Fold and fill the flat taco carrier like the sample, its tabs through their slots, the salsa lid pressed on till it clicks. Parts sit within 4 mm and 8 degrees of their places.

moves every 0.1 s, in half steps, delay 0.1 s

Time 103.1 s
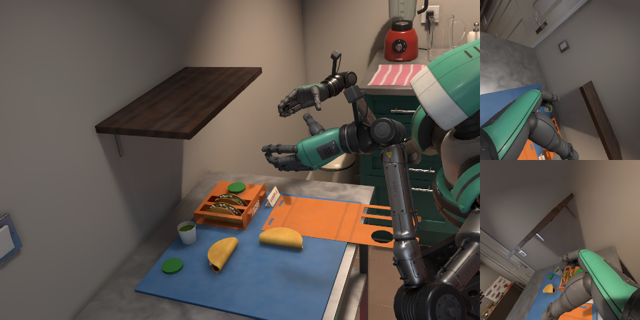C527 R535637592466518408406500535096t515488623i521606624m504606625r487607622l472604602e619701621 L518610488454507588580461545096t515512623i521394624m504394625r487393622l472396602e571669413

hold
R503492499e513486510 L503492499
R504474500e533460522 L505474499e495490520
R507454500501500503500e548432528 L507454500501500503500e495478532
R507444500e547418527 L506444501e497470537
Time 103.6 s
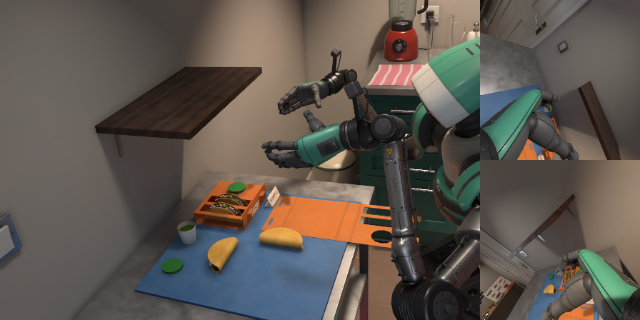C527 R535632592466518408406500535096t515488623i521606624m504606625r487607622l472604602e624694625 L519605488454506589581461544096t515512623i521394624m504394625r487393622l472396602e570667416

R503446499e541418524 L503446499e499466534
R497454501e534426518 L498456499e500470535
R495468501e532436512 L493470500499500497500e507478532
R495486501499500497500e529452506 L492486502e508492530
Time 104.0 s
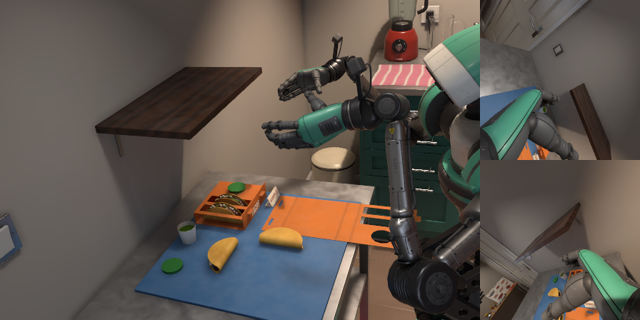C527 R536622592466518408406499535096t515488623i521606624m504606625r487607622l472604602e630682628 L519596488454506589581462545096t515512623i521394624m504394625r487393622l472396602e570661421

R496500502e520474505 L495498501e503504523
R497504501 Le499508513
hold
hold
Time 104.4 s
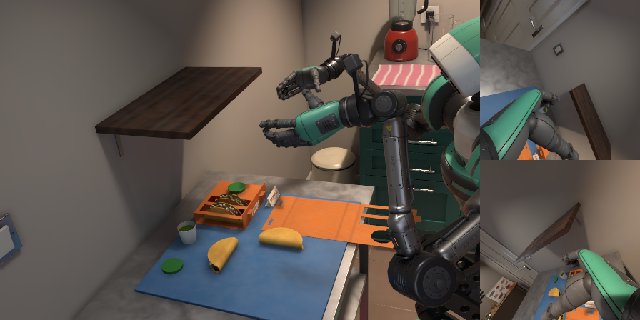C527 R535622592466518408406501535096t515488623i521606624m504606625r487607622l472604602e634675629 L518596488454506589581461545096t515512623i521394624m504394625r487393622l472396602e571661426

hold
hold
B500504496
B500512490
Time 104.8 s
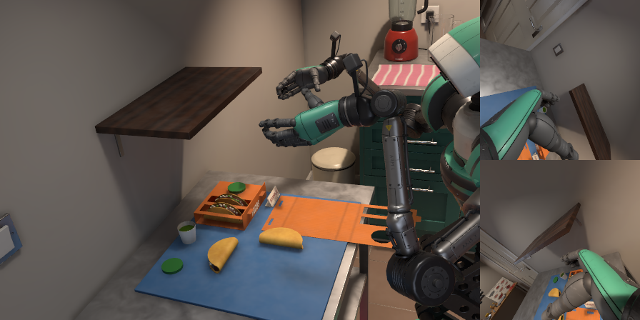C527 R535622593466518408406500535096t515488623i521606624m504606625r487607622l472604602e634675629 L518595488454506589581461545096t515512623i521394624m504394625r487393622l472396602e570661426

B500521483
B499529477
B499536471
B500543465
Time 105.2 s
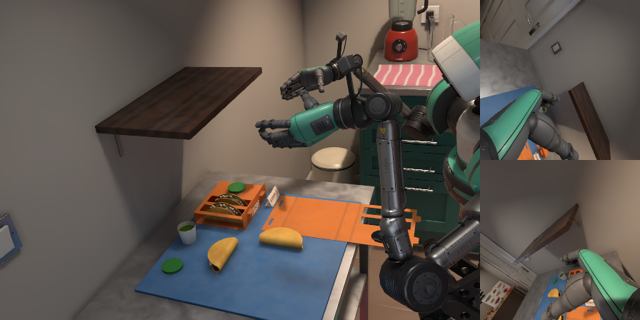C527 R538622590461518410408500539096t515488623i521606624m504606625r487607622l472604602e638675623 L516595486459507591583461541096t515512623i521394624m504394625r487393622l472396602e566661422

B501549459
B501555455
B501560451
B501564448
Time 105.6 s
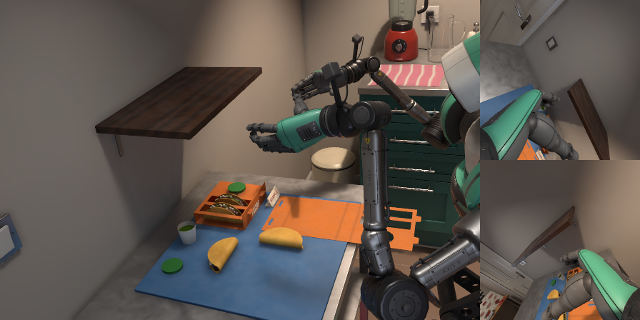C527 R546622581449518416414500551096t515488623i521606624m504606625r487607622l472604602e650675598 L511595481471507596587461529096t515512623i521394624m504394625r487393622l472396602e551661410

B501566446
B501567445
B502568444
B502568444
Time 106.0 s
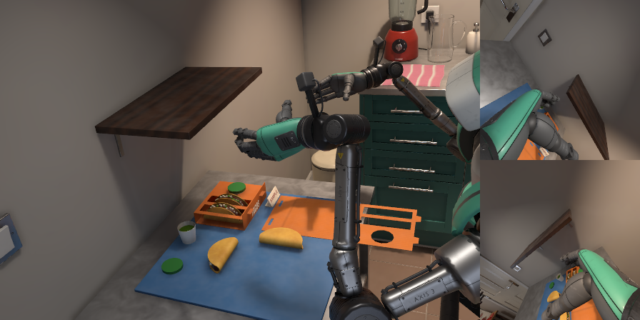C527 R555622569437518424423500564096t515488623i521606624m504606625r487607622l472604602e660675571 L504595476486506599591461515096t515512623i521394624m504394625r487393622l472396602e532661400

B501566445
B501563448
B501560451
B501556455
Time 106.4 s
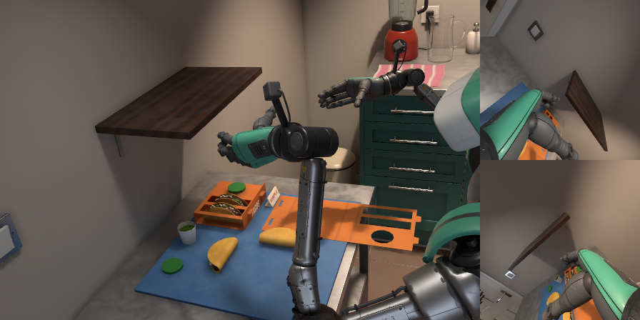C527 R559622558428518433432500574096t515488623i521606624m504606625r487607622l472604602e664675549 L497595473499506600592461503096t515512623i521394624m504394625r487393622l472396602e518661395

B500550459
B500543464
B500536470
B500529476
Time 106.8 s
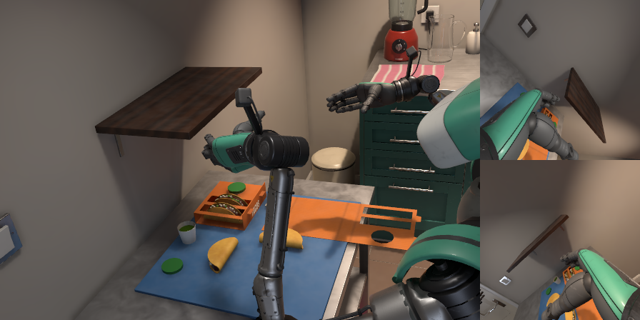C527 R563622547420518443442500581096t515488623i521606624m504606625r487607622l472604602e666675523 L490595470512506599592461492096t515512623i521394624m504394625r487393622l472396602e499661390

B500521483
B500513489
hold
hold
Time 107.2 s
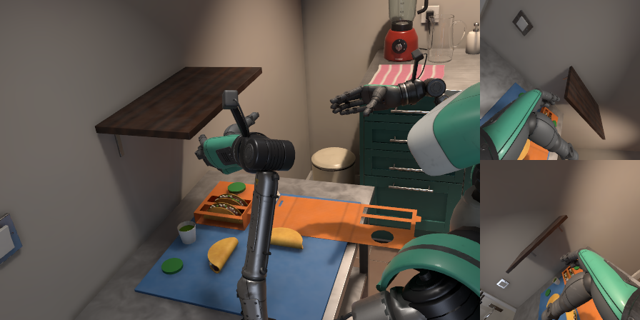C527 R563622544418518446445500583096t515488623i521606624m504606625r487607622l472604602e665675517 L488595470515506599591461488096t515512623i521394624m504394625r487393622l472396602e495661389

hold
hold
hold
hold
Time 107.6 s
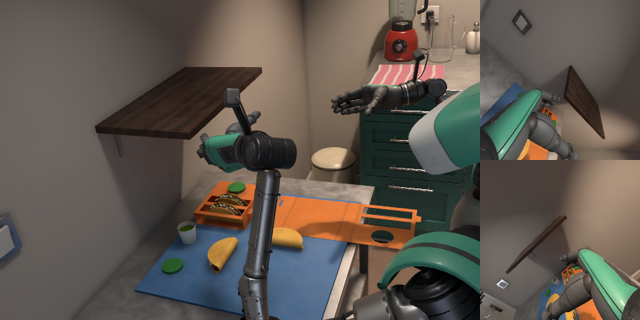C527 R564622545418518445445500583096t515488623i521606624m504606625r487607622l472604602e665675517 L489595471515506599591461489096t515512623i521394624m504394625r487393622l472396602e494661390

R499498497499500502500
R495490492492496505500
R487476483483492513500e494500503
R477460472471488522500e490500506
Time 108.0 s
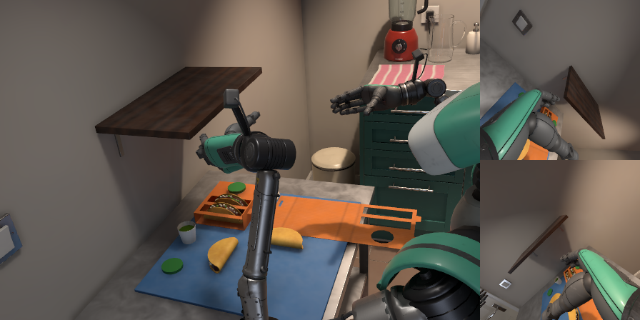C527 R562619543419511443442503582096t515488623i521606624m504606625r487607622l472604602e664675517 L489595471515506599591461489096t515512623i521394624m504394625r487393622l472396602e494661389

R471446462457482530500e485504505
R469432454442476535500e479506508
R472420453427470541500e474506508
R474412457415464543500e469504510
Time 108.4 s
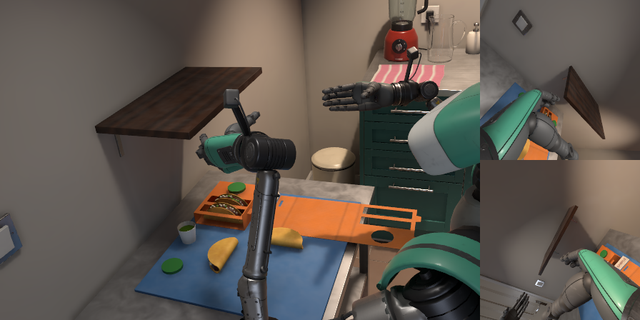C527 R557605534431470434428517567096t515488623i521606624m504606625r487607622l472604602e660676519 L489595471515506599591461489096t515512623i521394624m504394625r487393622l472396602e494661390

R478408466401456542500e465504512
R480412479387448538500e462502513
R476424497374440533500e460500513
R466442515364434527500e455498513
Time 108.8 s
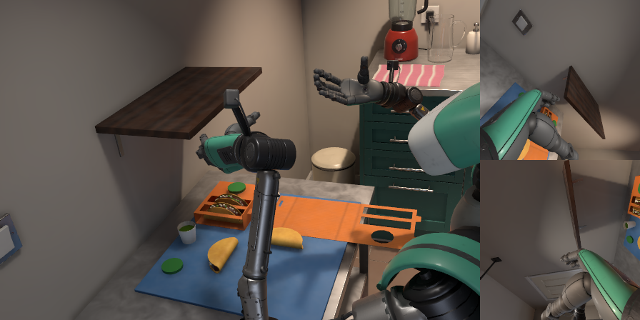C527 R554585531465414463406530518096t515488623i521606624m504606625r487607622l472604602e653676521 L489595471515506599591461489096t515512623i521394624m504394625r487393622l472396602e494661390

R450472526356428520500e452496514
R429504530350424511500
R407540524346424502500
R390576510345426492500
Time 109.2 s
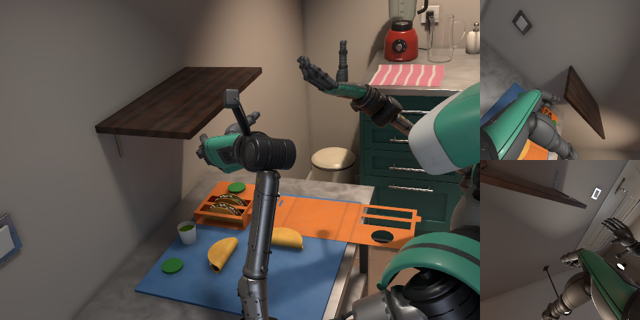C527 R543583538473410535411508454096t515488623i521606624m504606625r487607622l472604602e645675523 L489595471515506599591461489096t515512623i521394624m504394625r487393622l472396602e494661389

R379612485345432483500e454482515
R381642462350442472500e458476517
R396664444353454462500e465470516
R422676440361470456500e474466517
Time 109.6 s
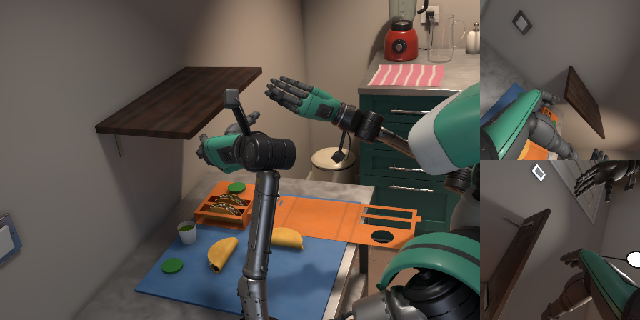C527 R516614534435496576435451442096t515488623i521606624m504606625r487607622l472604602e633671526 L489595471515506599591461489096t515512623i521394624m504394625r487393622l472396602e494661390

R454676448372488450500e483462518
R486670464385504446500e492464518
R514652485399516447500e502464517
R532630500412526453500e507466516
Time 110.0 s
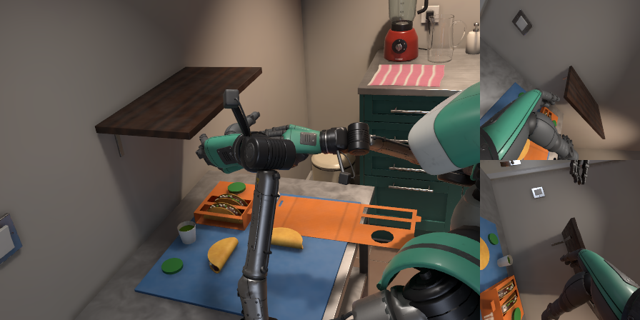C527 R512652525448572546416448486096t515488623i521606624m504606625r487607622l472604602e631664530 L489595470515506599591461489096t515512623i521394624m504394625r487393622l472396602e494661389

R545604510426532456500e511468513
R549582515439532462500e512472512
R546562516451532469500e513476510
R540546514463528476500e510482506
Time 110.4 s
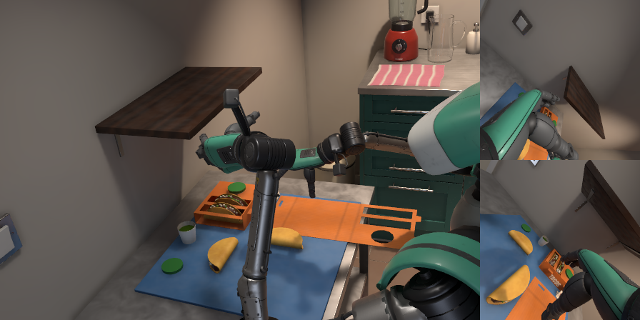C527 R521669526476595518406472521096t515488623i521606624m504606625r487607622l472604602e633660532 L489595471515506599591461489096t515512623i521394624m504394625r487393622l472396602e494661389

R532530509473520482500e507486504
R520516505484512488500e503490502
hold
hold
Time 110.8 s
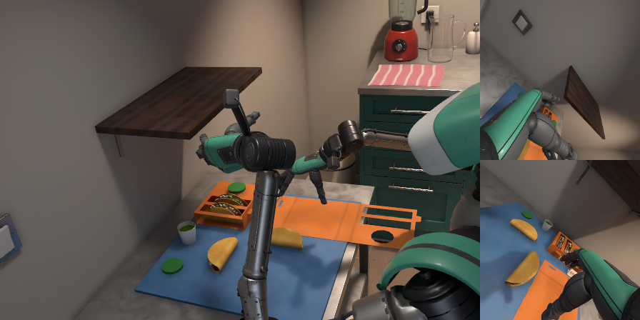C527 R527676528489599504408488536096t515488623i521606624m504606625r487607622l472604602e635657533 L489595471515506599591461489096t515512623i521394624m504394625r487393622l472396602e494661390

hold
R500500500
Ri499500500m500487500r500495501
Ri497500500m500461491r500472499l501485506
Ri495500500m501444468r501440477l505454502
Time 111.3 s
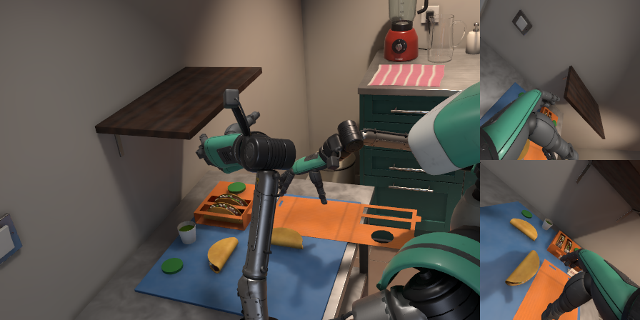C527 R527676528489599505408488536096t515488623i520606624m504597625r488603622l472604603e635657533 L489595471515506599591461489096t515512623i521394624m504394625r487393622l472396602e494661389

Ri495500500m502456454r502443452l507438477
Rm502479462r505470449l506455454
Rm501495481r502494470l504484459
Rr500500490
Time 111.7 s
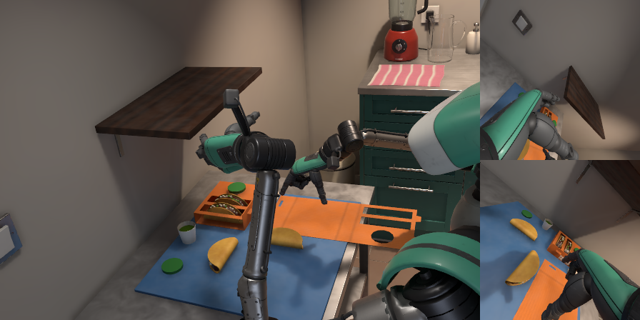C527 R527676528489599505408488536072t515488623i515605624m506544578r490540572l478537572e635657533 L489595471515506599591461489096t515512623i521394624m504394625r487393622l472396602e494661389

Rm500500498l501500496
Rr500500499l501500498
Rr500500499
Lt514491502i501494498m500497500
Lt545465498i502482491m500486497r499494498l499499499
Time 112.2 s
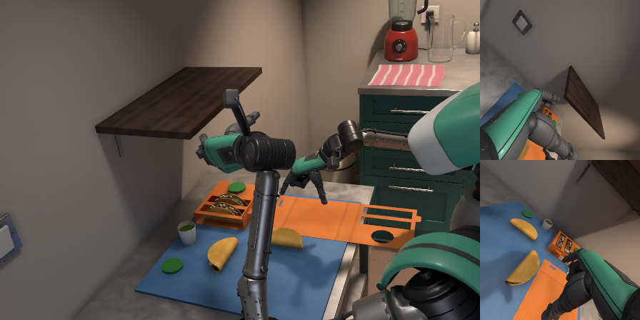C527 R527676528489599505408488536072t515488623i515605624m506544574r490540566l479539560e635657533 L489595471515506599591461489096t516512623i521394624m504394625r487393622l472396602e494661389

Lt559435481i504473484m500477494r498484493l497496498
Lt539415461i504470477m500466485r496470483l493489492
Lt499420454i503482484m500472484l490481483
Lt478449470m501480485r497481485l492488488
